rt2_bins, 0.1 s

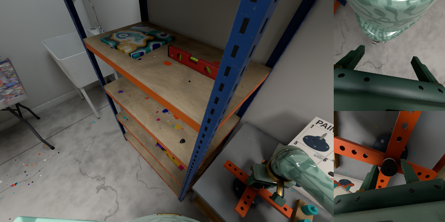R 273 -340 895, -1 -1 -100, 17 99 -1, 52. L 43 249 544, -9 -24 -97, -95 33 1, 110. Base. Camera 110 4 1491, 66 3 -75, 5 -100 0

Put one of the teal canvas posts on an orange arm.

0 128 128 131 128 128 128 134 128 128 128 128 128 128 0 128 128 128
